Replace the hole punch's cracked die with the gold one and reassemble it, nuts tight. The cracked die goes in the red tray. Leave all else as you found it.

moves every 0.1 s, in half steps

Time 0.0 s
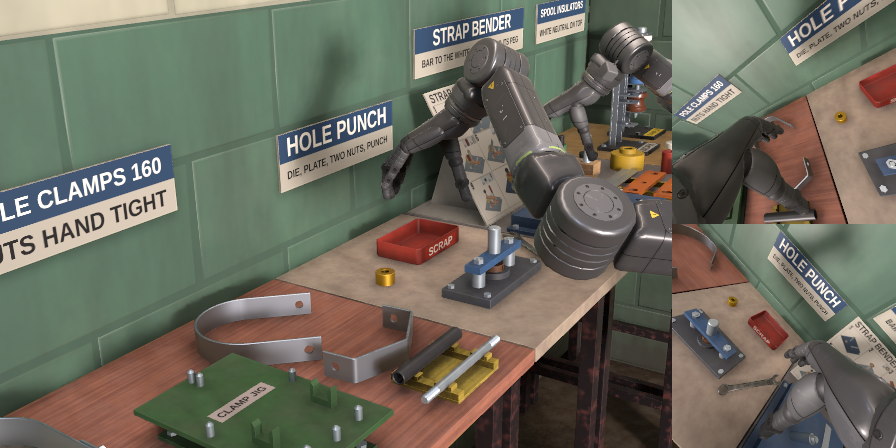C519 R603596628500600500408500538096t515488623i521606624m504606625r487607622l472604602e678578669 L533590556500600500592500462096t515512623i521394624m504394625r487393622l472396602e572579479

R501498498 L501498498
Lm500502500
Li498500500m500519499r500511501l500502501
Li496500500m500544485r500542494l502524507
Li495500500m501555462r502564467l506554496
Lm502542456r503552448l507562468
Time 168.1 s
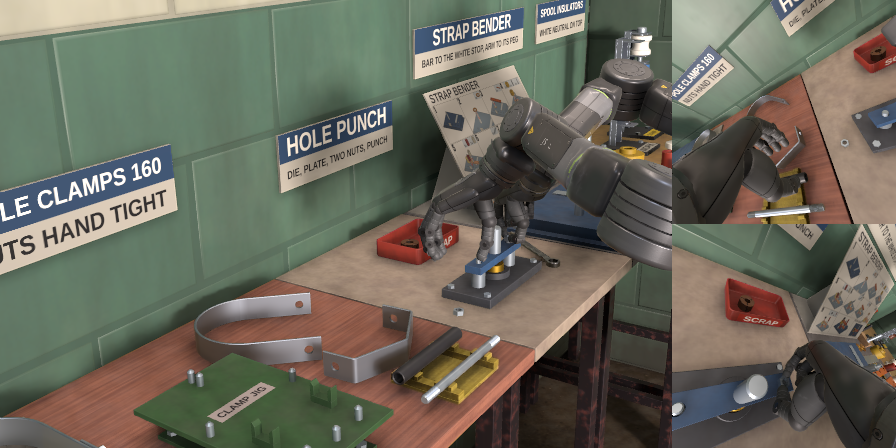C519 R576632608500600500485500599005t517533606i519560608m506545563r490543556l478541551e634567638 L544609540500600500592500461047t515485624i521422626m504422625r487422621l472420609e582566453

R502494497500576500500
R502492497500534500500
Rt502506498
hold
R503494499
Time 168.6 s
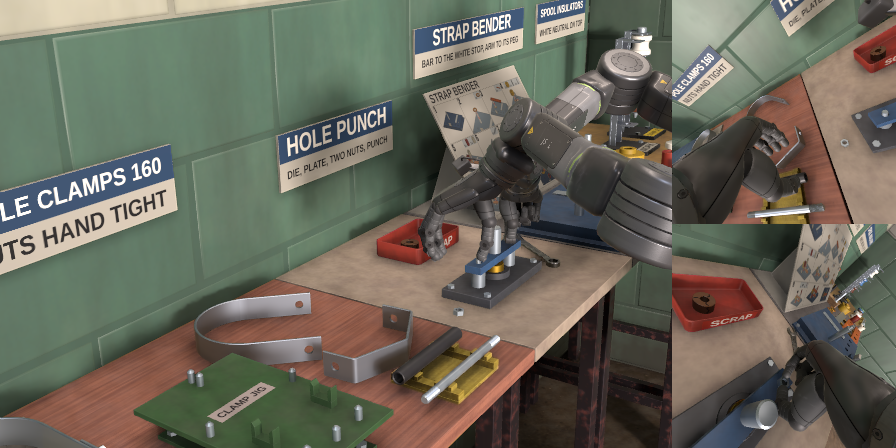C519 R576631608500600500519500598005t517533606i519560608m506545563r490543556l478541551e630563630 L544609541500600500592500461047t515485624i521422626m504422625r487422621l472420609e583566453

hold
hold
Li500499500m500501500
Lt499505501i498493501m500510496r500504499l500501500
Lt499515502i496483501m501525482r501519490l502514498
Lt500523500i495478499m502532462r502536468l505532486
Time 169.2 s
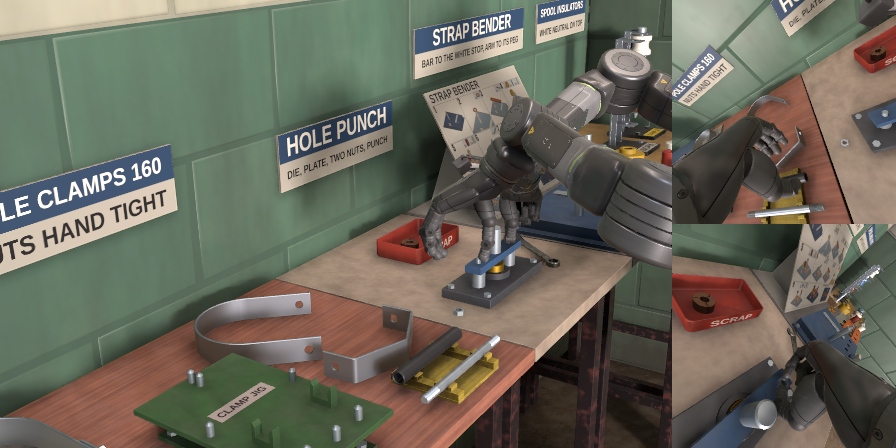C519 R576631608500600500519500598005t518533607i519560608m506545563r490543556l478541551e630563630 L544609540500600500592500461051t515490625i519415627m504434619r488429619l473424609e583566453

Lt501522498i496480497m502522457r502532452l506538464
Lm501509469r502517460l504524457
Lt500506498m501502489l501508468
Lm500501495l500501484
Lm500500498r500500496l501500494
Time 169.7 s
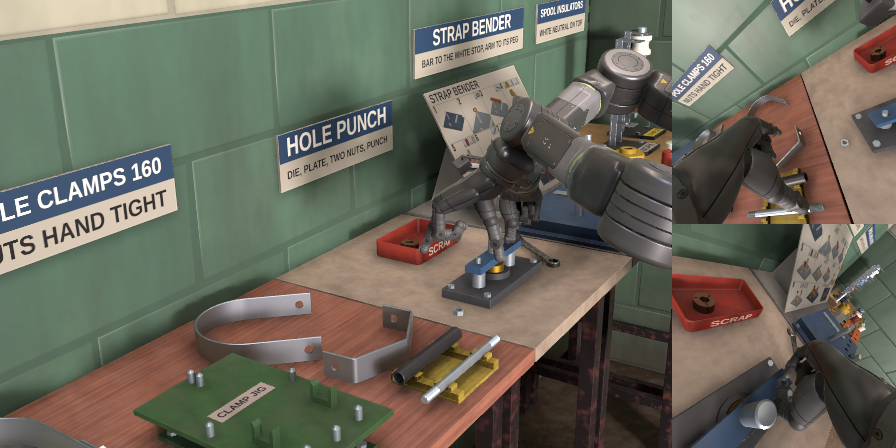C519 R576631608500600500519500598005t518533607i519560608m506545563r490543556l478541551e630563630 L544609540500600500592500461071t515512623i516395624m506457577r490460570l478461563e583566453

Ri501492495 Lt500498501
R501496498500510500500t500503499i500496498e495498490 Lt500489501i500506501
R502498497500524500500t500499500i501500500e489502483 Lt500485501i500511502
R501500498500498500500i500501500 Lt500486498i500511501
R502500501500442500500t500498500i500502500 Lt500490494i500512495
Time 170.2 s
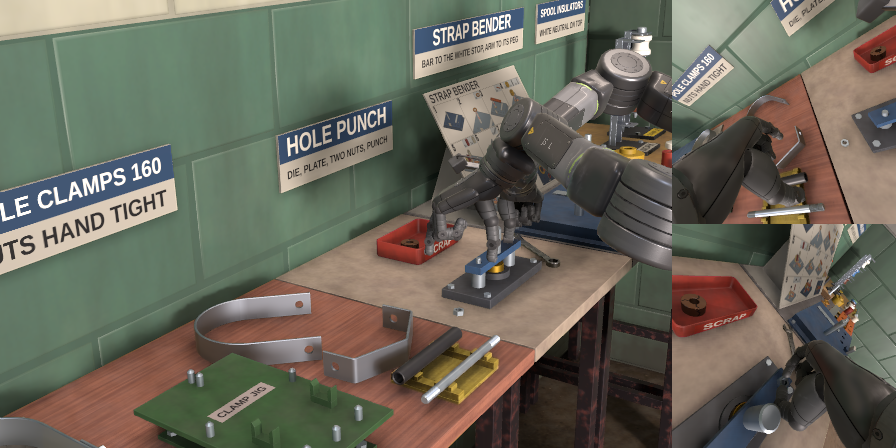C519 R576631608500600500525500597006t518532607i519561609m506545563r490543556l478541551e629563629 L544609540500600500592500461052t515498624i516405626m506456574r490460567l479461560e582566453

R502500504500398500500t500497500i500502499 Lt500489486i499511490
R502500504500382500500t500496500i500503499 Lt501490485i500512484
R502500504500378500500t500496500i500505499m500499505r500499502l501498502e568494575 Lt501490488i501511487
R501498503500380500500i499504500m500500506r500498506l500498505 Lt501488494i501510492
R501498503499380502500i499502500m500500506r500499505l501498506 Li501510497
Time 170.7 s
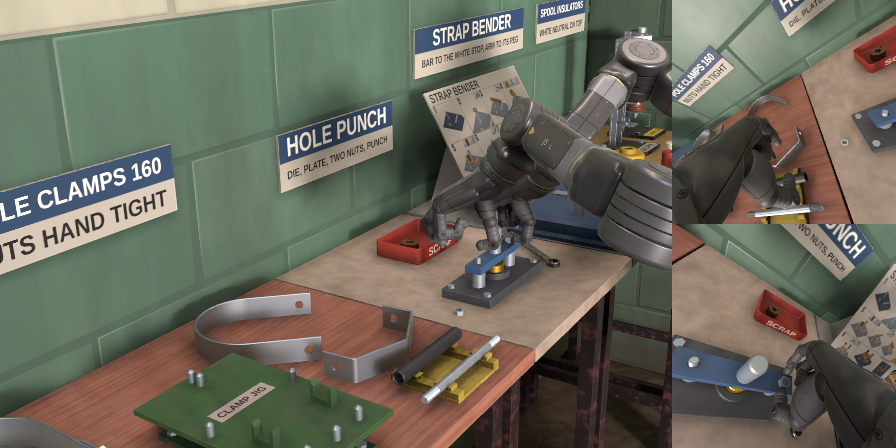C519 R576632608501600500434500575013t518527607i518567608m506544567r490542558l479540553e644560645 L544609540500600500592500461026t517481607i516425608m506456574r490460567l479461560e582566453

R501500503499380502500m500500506r500499503l500499503e581526574 Lt500496499i501506499
R501500503500388500500m500499505r500498503l500500502 Li501505500
R499498502500400500500t499500500r500498504l500500502e555518540 Lt500501500
R499500502497410501500t499503500i500498500m500500502r500500505l500500503
R499498502497428501500t500505500i501495500 Lt500499500
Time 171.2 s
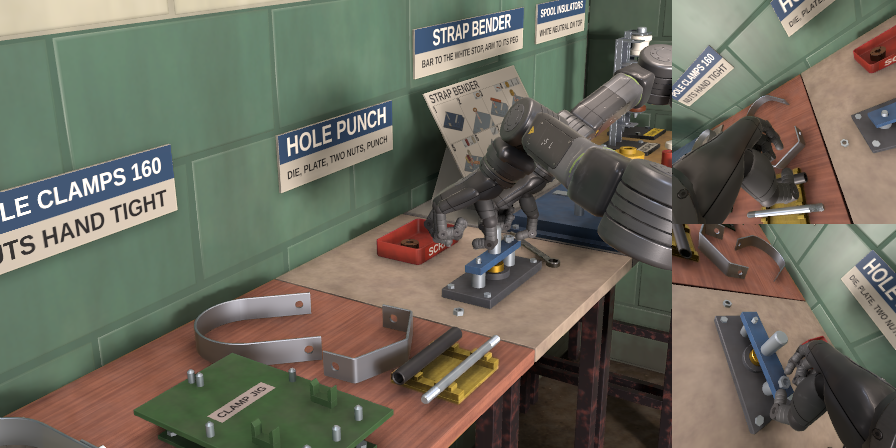C519 R576632608500600501400500492013t517527607i517567608m506543573r490539565l478539558e660566659 L544609541500600500592500461018t517477606i517432608m506456574r490460567l479461560e582566453

R499498502499448502500 Lt500497500i500503499m500500499r500499498l500500499
R500498500500470500500i500495500 Lt500499500i499500500m500500499r500500499
R503500499500492500500t500498500i500495500 Lt500498499i500502499r500500499
R503498499500526500500t500499499i500498499r500500499 Lt501499500i500499500m500500501
R503498499500558500500t500503497i501496497m500500497r500500497l501501498 Ll500500501
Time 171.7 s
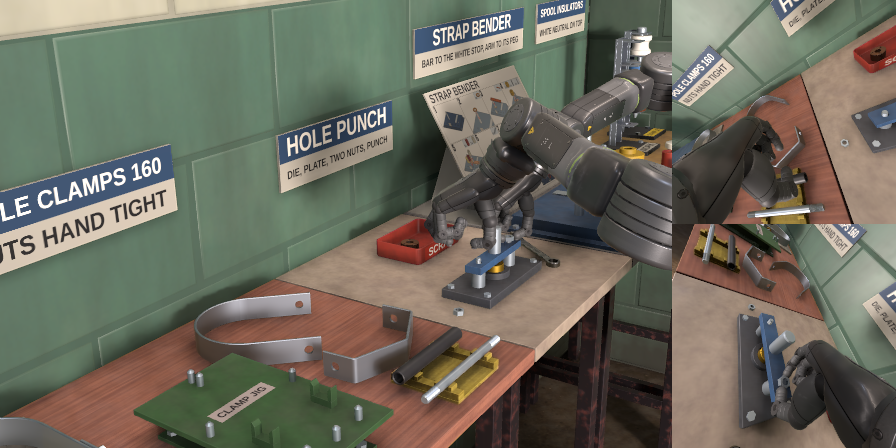C519 R575632608500600500405500469007t518530607i518560608m506544574r490540566l478539559e662568661 L544609541500600500592500461015t517475606i517433607m506456574r490460566l479461559e582566453

R503498499500578500500t501509496i502493495
R504498501500590500500i502492495m500500497r500500497l501501497
R506498499500602500500t501510496i502490495m500500497r500500497
R504498498500612500500i501489495m500500497l500500498
R504498498500618500500m500500497r500500497l500500498
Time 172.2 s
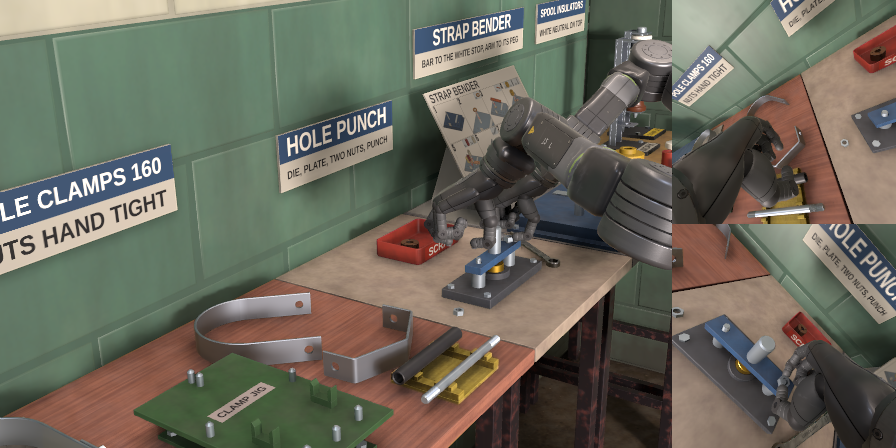C519 R576632609500600500409500542004t518533605i519560607m506544570r490541562l479540556e651561651 L544609541500600500592500461014t518474606i517433607m506456575r490460566l479461560e582566453

R504498498500620500500m500500497l500500498e419482419
R504500498501620498500m500500497r500500497l500501498
R502500497501620498500
R502500497501622498500t500508496i502490495m500500498l500500498
R502498497498600499500t500504498i501495498m500500499l500499500
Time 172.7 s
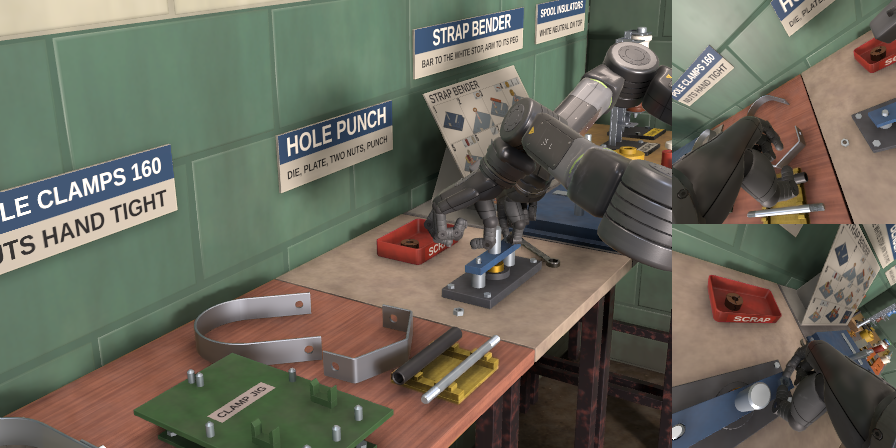C519 R576632608500600500500500600004t518533606i518560608m507544565r491540558l479541553e632561632 L544609540500600500592500461014t518474606i517433607m506456575r490460566l479461560e582566453

R502498497498566499500t501500500i500500499m500500501r500500501
R503498499498502499500t501498500i500501500l500500501
R503500502498438499500i500502499e526482526
R502498504500394500500t500497500i500502500
R503498502500380500500t499496500i499504500
